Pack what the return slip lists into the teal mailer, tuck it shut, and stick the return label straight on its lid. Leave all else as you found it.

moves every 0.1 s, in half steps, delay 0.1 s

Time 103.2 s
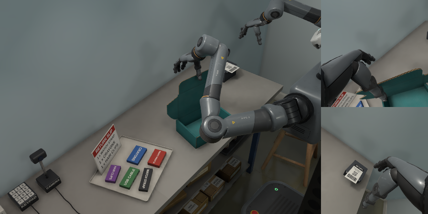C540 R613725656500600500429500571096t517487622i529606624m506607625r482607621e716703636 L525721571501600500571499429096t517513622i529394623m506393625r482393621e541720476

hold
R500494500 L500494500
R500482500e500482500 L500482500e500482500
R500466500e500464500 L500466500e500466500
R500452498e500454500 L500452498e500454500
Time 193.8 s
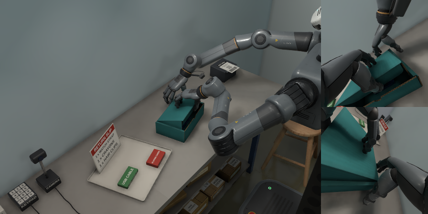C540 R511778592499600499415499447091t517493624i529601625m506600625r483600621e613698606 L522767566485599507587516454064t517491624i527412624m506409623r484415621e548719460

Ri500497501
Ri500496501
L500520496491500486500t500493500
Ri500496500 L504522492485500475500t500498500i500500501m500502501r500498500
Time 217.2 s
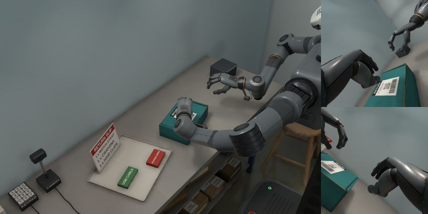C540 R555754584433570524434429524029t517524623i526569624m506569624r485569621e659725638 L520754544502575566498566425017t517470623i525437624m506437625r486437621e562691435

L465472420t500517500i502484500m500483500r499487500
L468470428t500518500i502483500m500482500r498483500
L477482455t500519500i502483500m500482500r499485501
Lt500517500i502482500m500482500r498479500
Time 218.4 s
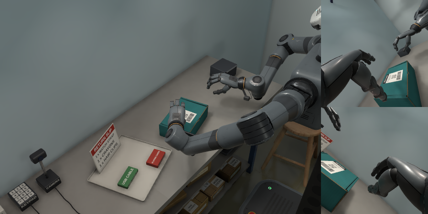C540 R555754584433570524434429524029t517524623i526569624m506569624r485569621e659725638 L511747525502575567498567425096t517513622i529394623m506393625r482393621e566679434

hold
hold
hold
hold
hold
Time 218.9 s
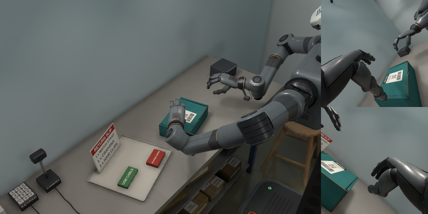C540 R555754584433570524434429524029t517524623i526569624m506569624r485569621e659725638 L511747525502575567498567425096t517513622i529394623m506393625r482393621e566679434

hold
hold
hold
hold
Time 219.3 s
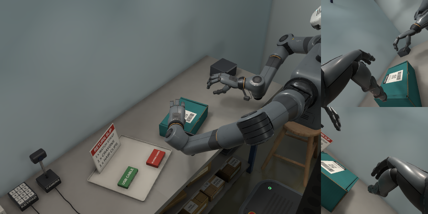C540 R555754584433570524434429524029t517524623i526569624m506569624r485569621e659725638 L511747525502575567498567425096t517513622i529394623m506393625r482393621e566679434

done
